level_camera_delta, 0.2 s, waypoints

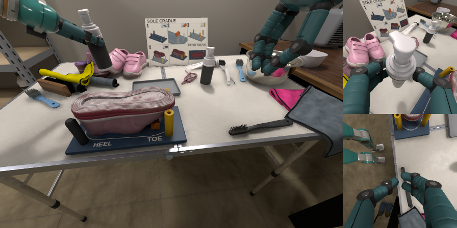R 184 97 254, -22 97 -10, -6 9 99, 4, tips 0 -11 145, 12 10 147, -12 11 147. L -217 92 420, 55 55 63, 75 -1 -66, 26, tips 0 22 144, 12 -20 146, -12 -22 145. Base. Head -6 41. Camera 294, 0 66 75, 100 0 0

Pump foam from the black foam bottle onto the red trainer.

R541529506505493492500t500501499i500500500m500500500 L498549505501499500485t500480492i500515495m500516494 B500500500
